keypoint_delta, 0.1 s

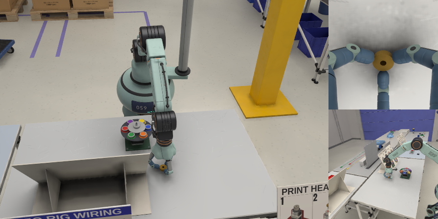R 19 983 882, 0 100 0, 100 0 -9, 30, tips 0 -22 133, 19 11 133, -20 12 132. Base. Camera 990, 1 61 79, 100 -2 0

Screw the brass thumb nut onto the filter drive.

R500505501505499499494499500t500500500i497499500m504498500 B500500500
